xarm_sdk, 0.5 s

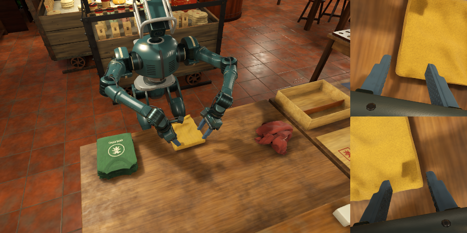R 589 -64 877, -5 44 -90, 100 -1 -5, 51. L 589 74 878, -4 -44 -90, -100 0 5, 51. Base. Camera 1263 -277 1691, -70 22 -68, 32 95 -2
right.set_servo_cartesian([588.7, -64.1, 877.2, -176.5, -26.1, 88.1])
right.set_gripper_position(393)
left.set_servo_cartesian([589.0, 73.5, 877.8, 176.9, -26.1, -88.7])
left.set_gripper_position(394)
base.move(0.0, 0.0, 0.0)

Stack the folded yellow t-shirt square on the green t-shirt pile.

right.set_servo_cartesian([591.0, -62.5, 872.2, -176.7, -26.0, 88.1])
left.set_servo_cartesian([590.7, 72.7, 873.2, 177.0, -26.0, -88.6])
